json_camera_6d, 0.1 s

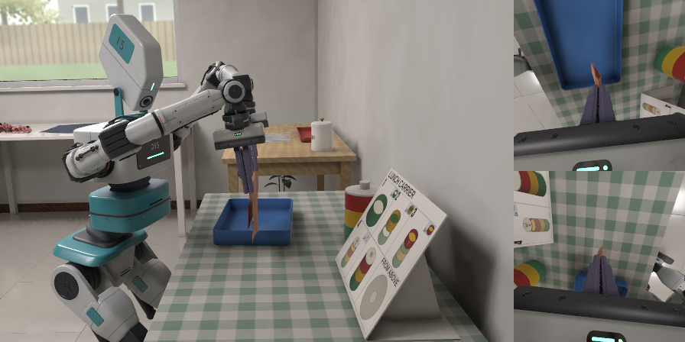R -22 45 1361, 16 96 24, -99 14 9, 2. L -9 -12 1604, 15 99 4, 99 -15 -6, 2. Base. Camera 571, -3 -98 -22
{"right": {"position": [-0.022, 0.045, 1.361], "rotation": [-0.051, 0.254, -0.966, -0.985, 0.144, 0.090], "gripper": 0.002}, "left": {"position": [-0.009, -0.012, 1.604], "rotation": [0.056, -0.047, 0.997, 0.987, -0.150, -0.062], "gripper": 0.002}, "base": [0.000, 0.000, 0.000]}

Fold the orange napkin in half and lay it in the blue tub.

{"right": {"position": [-0.005, 0.033, 1.409], "rotation": [-0.065, 0.277, -0.958, -0.975, 0.188, 0.121], "gripper": 0.000}, "left": {"position": [0.012, -0.023, 1.653], "rotation": [0.063, -0.072, 0.995, 0.977, -0.201, -0.077], "gripper": 0.000}, "base": [0.000, 0.000, 0.000]}
